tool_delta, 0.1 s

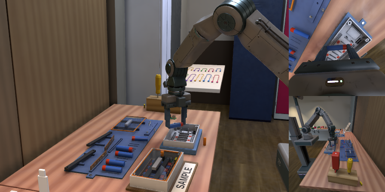R 125 401 1177, 0 100 0, 89 0 46, 64. Base. Camera 470, 0 24 97, 100 0 0

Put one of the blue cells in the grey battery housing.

R497517501500500531490 B500500500
